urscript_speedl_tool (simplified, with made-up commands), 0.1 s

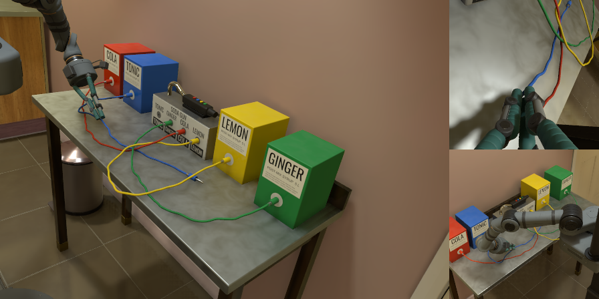R -354 564 1177, 55 67 -50, 49 -74 -45, 6. Camera 605, 7 47 88, 99 -15 0

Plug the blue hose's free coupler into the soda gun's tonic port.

speedl(in_tool([0.000, -0.001, -0.001, 0.00, 0.00, 0.00]), a=5)
rq_move(214)
